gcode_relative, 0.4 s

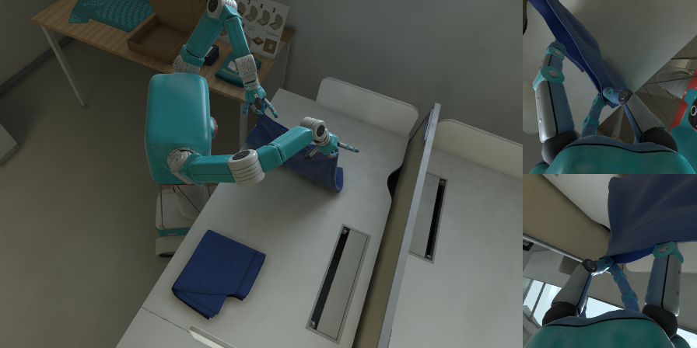R 623 -247 343, 61 7 -79, 26 92 28, 0, tips 0 -3 123, 75 0 122, 0 5 121, -83 0 119. L 351 -35 345, 28 -32 -90, -63 -77 7, 0, tips 0 -5 120, 76 0 121, 0 -12 127, -85 0 118. Base. Camera 168 -1000 1392, 12 54 -84, 99 -12 7

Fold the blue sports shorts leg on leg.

T1 G91 G1 X15.2 Y39.8 Z-0.4 A0.0 B0.1 C3.9 S0.0
T2 G91 G1 X0.8 Y20.8 Z-0.4 A-0.1 B0.2 C4.2 S0.0
M100 (base) 1.5 3.9 -4.2
